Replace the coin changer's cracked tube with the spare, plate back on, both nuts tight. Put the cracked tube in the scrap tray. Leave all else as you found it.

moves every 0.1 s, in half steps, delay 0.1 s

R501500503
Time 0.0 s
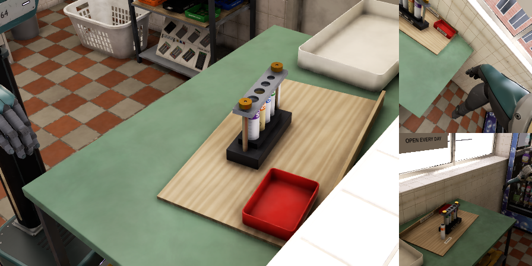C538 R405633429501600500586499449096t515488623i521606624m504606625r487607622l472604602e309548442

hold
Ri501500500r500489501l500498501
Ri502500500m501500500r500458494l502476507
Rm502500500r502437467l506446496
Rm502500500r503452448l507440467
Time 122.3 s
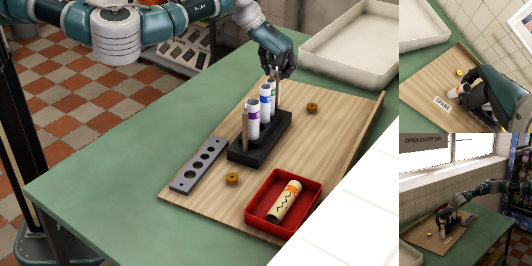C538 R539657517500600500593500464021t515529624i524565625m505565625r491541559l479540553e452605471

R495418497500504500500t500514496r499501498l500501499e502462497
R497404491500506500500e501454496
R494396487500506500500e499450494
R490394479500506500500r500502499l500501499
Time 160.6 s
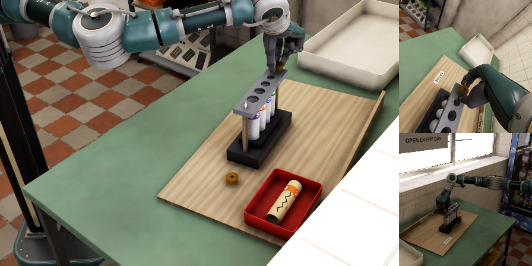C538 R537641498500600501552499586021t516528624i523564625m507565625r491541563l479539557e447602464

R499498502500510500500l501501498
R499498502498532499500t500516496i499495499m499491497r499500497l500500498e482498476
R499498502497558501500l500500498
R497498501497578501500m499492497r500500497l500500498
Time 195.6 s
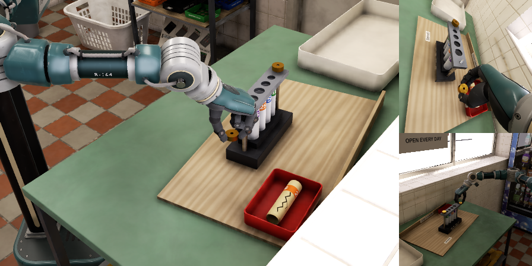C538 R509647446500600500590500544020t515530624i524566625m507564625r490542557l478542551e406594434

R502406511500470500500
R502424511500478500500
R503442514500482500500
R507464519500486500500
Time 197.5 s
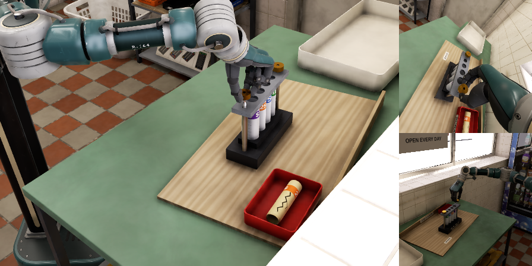C538 R516636462500600500566500575020t514530624i524565625m507564625r490543556l478542551e421592440

hold
R498500503
R499502502
R499504502
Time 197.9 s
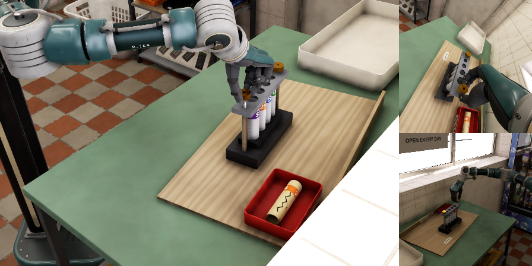C538 R516637462500600500566500575020t515530624i524565625m507564625r490543556l478542551e421592440

R499506502
R499508502
R496508502
R496506502
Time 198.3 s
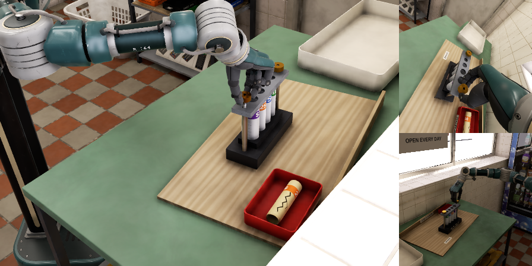C538 R516639462500600500566500575020t515530624i524565625m507564625r490543556l478542551e421593440

R496506502
R498508503
R498510503
hold
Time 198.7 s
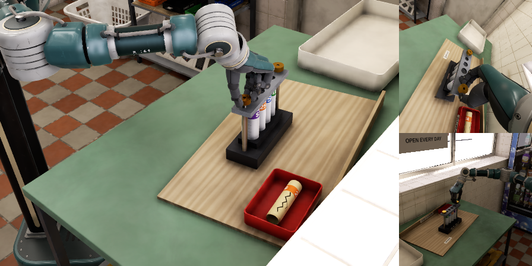C538 R516640462500600500566500575020t515530624i524565625m507564625r490543556l478542551e421593440

R498502503
hold
hold
R496500502500524500500
R496502502500552500500
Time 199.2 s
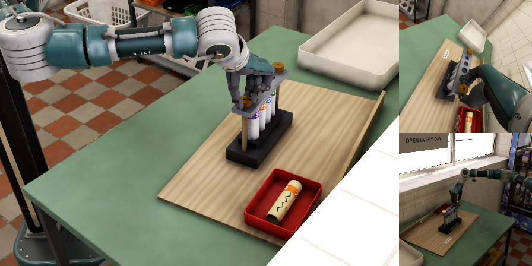C538 R516641462500600500566500575020t514529624i524565625m507564625r490543556l478542551e421594440

R496500502498574499500
R496500502498582499500
R496502502498586499500
R496502502500588500500e491488496
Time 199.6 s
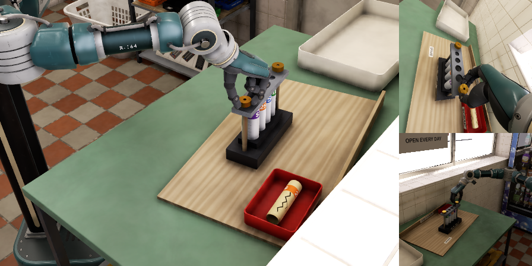C538 R516641462500600500591500541020t514529624i524565625m507564625r490543556l478542551e414592437

R497500501498588499500
R496500502497592501500
R496500502497602501500
R498500503498612499500
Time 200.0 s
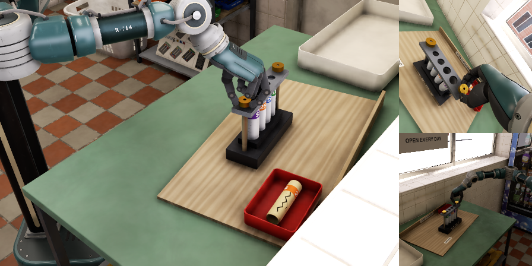C538 R516641462500600500596500473020t514530624i524565625m507564625r490543556l478542551e416590438

R498500503498620499500
R498500503498622499500
R499500502497622501500e593496566
R496500502497614501500t502509498i499496499m499495499
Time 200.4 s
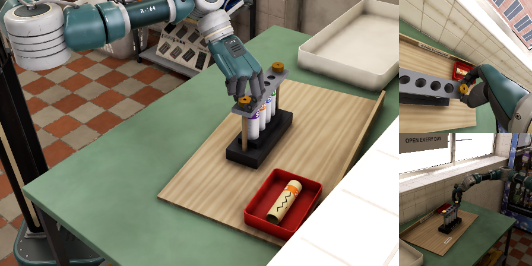C538 R516641463501600501556500417020t514530624i524565625m507564625r490543556l478542551e428590444

R496500502499596502500t501502500i500499500m500499500
R496498502499558502500t500499500i500501500m500501500
R496498502499502502500t500499500i500502500m500502500e506494506
R497496501501450503500t501499500i500503500m500502500
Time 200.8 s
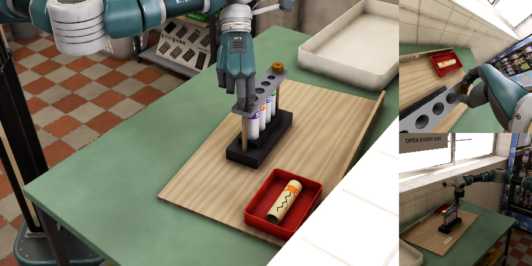C538 R516641463501600500495500400022t513528624i524566625m506565625r490543556l478542551e440590455

R497494501502410501500t501498500i500503500m500502500
R497494501502390501500t500496500i500503500m500503500
R497498501503380499500i500501500e412500437
R499500502503380499500m500502500r500499502l500499502
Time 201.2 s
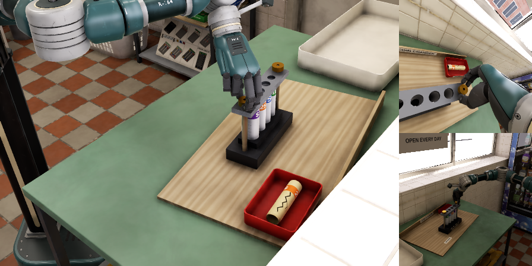C538 R516641462499600500545500410028t514525624i524569625m506568625r490543556l478542551e431589447

R499498504503384499500t501499500i500501500m500502500r500498506l500499503
R499498504501388498500r500499504l501497504
R499498502501398498500r500497504l501499505
R497498501503406499500r500498504
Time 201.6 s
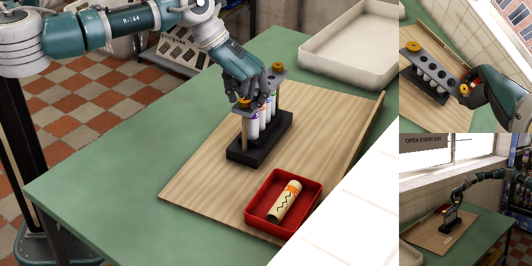C538 R516641463499600500598501479032t515523624i524571625m506571625r490541561l479539555e414592437

R499496502503410499500t500505500i500496500m500495500r500499505l500500504e497504498
R499498502503412499500
R501498503501412498500t500505500i500496500m500495500
R498500503501416498500t500504500i500496500m500496500
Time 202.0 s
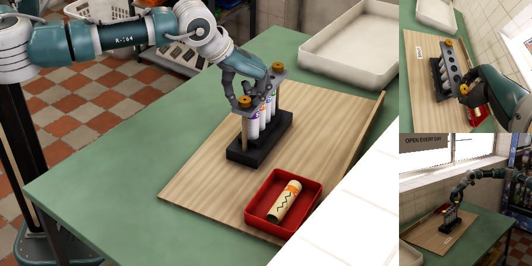C538 R516641463499600500595501532026t515527624i524568625m506567625r490540566l479539560e414592437

R498498503501424498500t500505499i499498500m500497499r500501499l500500499
R498498503501462498500t501512497i499496499m500496498r500500497l501500497
R498498503500514500500t501516495i499494498m500493497
R495498504497558501500r500500497l501501497
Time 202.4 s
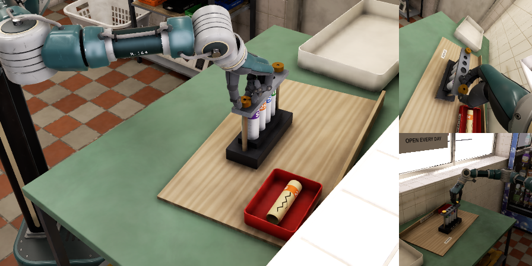C538 R516641462500600500570500571021t516528625i523565625m506564625r490540565l479539559e420594440

R498498503497578501500t501517495i499493498m500492497r500500497
R498496503498586499500t501512497i499495499m500493498r500500497l500500498e472482489
R499498502499588497500t502514496i499494498r500500497l500500498
R498498503499588497500t502512497i499495499m499493498r500500497l500500498
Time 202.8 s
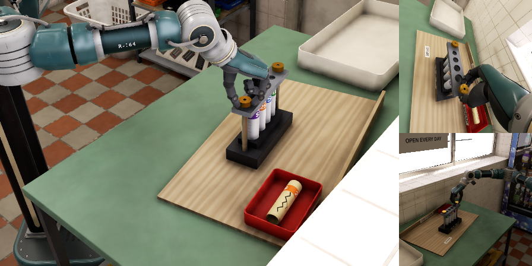C538 R516641462499600500595501532020t514529624i524565625m507565625r490540561l479540555e414592437

R499498502498592499500t502514496i499494498m499492497l500501498
R499498502497602501500t502516495i499493498r500501498l500501498
R499498502498612499500m500491497l500501498
R499496502498618499500
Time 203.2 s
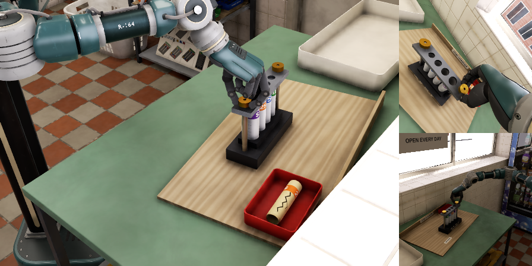C538 R516641463499600500595501470020t515529624i524564625m506564625r491540558l479541553e416591438

R499496502498620499500r499501499l500501499
R499496502498622499500e590488564
R497496501498620499500t502513497i499495499m500494498
R496494502497602501500t501504499i500498500m500498499r501500500
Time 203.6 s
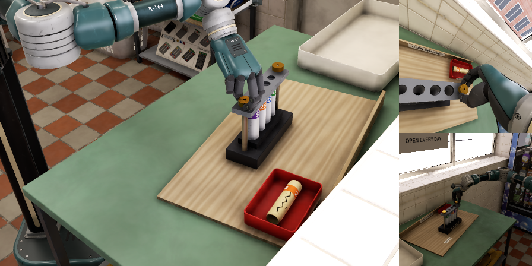C538 R516641463500600501543500410020t514529624i524564625m506564625r490541557l478542551e431590447

R496496502499574502500t501500500i500501500m500501500l500499500
R496496502500518500500t500499500i500502500m500501500
R496496502502464501500t500499500i500502500m500502500
R496498499502418501500t500498500i500502500m500502500e445490449
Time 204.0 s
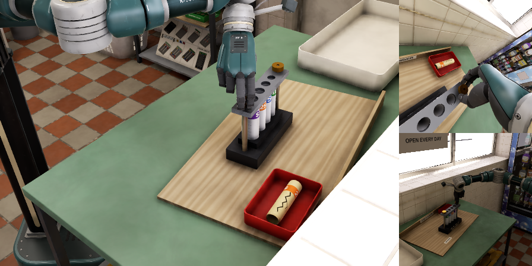C538 R516641463500600500499500400024t514527624i524566625m507566626r491541557l478541551e439590454

R497500501502394501500t500495500i500504500m500505500r500499502l501500501
R499500502500382500500i500503500r500498503l501499503
R498502503500378500500t501497500r499499506l500499503
R498500503502382501500t501499500m500500499r499500504l500499506
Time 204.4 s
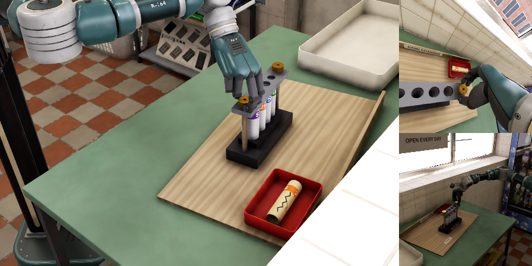C538 R516641462499600500565500424033t514523624i524570625m507571626r491540559l479540553e424590442

R498500503503386499500i500501500r499500503
R499500502503394499500r500500502l501499504e452504478
R499498502503402499500r500500502l500500502
R499498502503408499500t500504500i500497500m500497500r500501503l500500501
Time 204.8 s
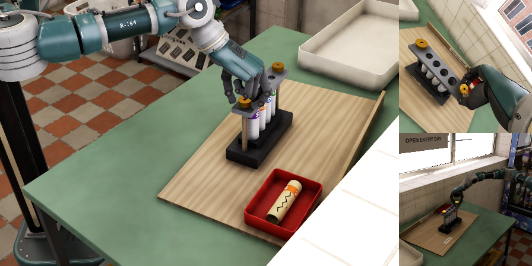C538 R516641463499600499598501481033t515522624i524571625m507571625r490540563l479539558e415591437

R498498503504410498500t500505500i500495500m500496500
R499498502503410499500t500505500i500495500m500496500r500500501
R498498503501414498500t500505500i500495500m500496500
R499498504501422498500t500502500i499499500m500499500
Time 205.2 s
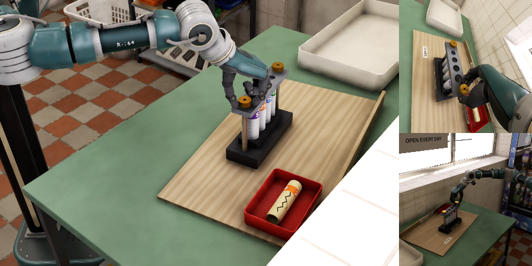C538 R516641462499600500587501549024t515527624i524566625m507567625r490540566l478539559e417594438

R498498503501440498500t500508498i499497499m500498499r500500498l501500499e540506519
R498498503500468500500t500514496i499495498m499495498r500500497l501500497
R498498503500490500500t500516495i499494498m499494498r500500497
R498498503t500517495i499492498m500492498r500500497l501500497
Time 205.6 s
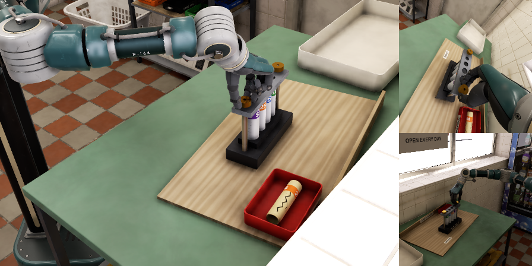C538 R516641462500600500566500575021t516529624i524565625m506565625r490540564l479539557e421594440

Rt499516495r500500497
R498498503498502499500t499512496i499494498m500494498r500500497l500500498
R498498503498522499500t498511497i499495499m500495498r500500497l500500498
R498498503498548499500l500500498
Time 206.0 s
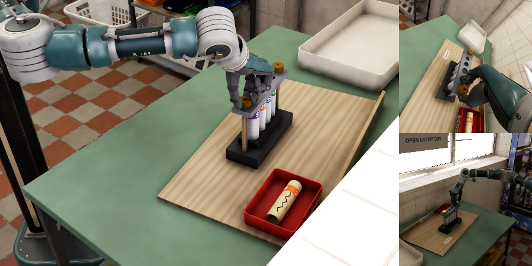C538 R516641463500600500567500574021t516528624i523564625m506565625r490540560l479539554e420594440

R499498502500570500500i500496499r500501497l500501498
R499498502500580500500
R499498502498586499500t502512497l500501499
R499498502498590499500e486484496
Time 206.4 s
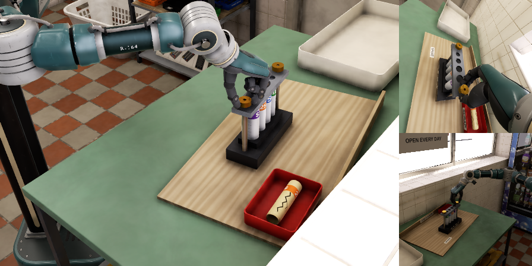C538 R516641463500600500591500542021t514528624i524563625m507565625r490541557l479540552e415593437

R499498502498590499500t503514497i499496499m499494498r499501499l500501499
R499498502498594499500t503516495i499494498m499492497e521498509
R499498502498604499500t503517495r500502499l500501499
R500498500498614499500
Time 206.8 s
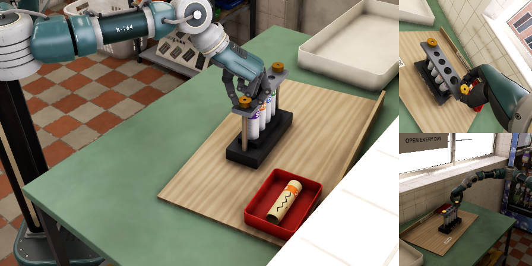C538 R516641463500600500598500482020t514529624i524564625m506565625r490541556l478541551e415591437

R500498500498620499500i498493498
R500496500498622499500
R500496500498622499500e589488565
R499496502499614502500t502510497i499496499m500495498
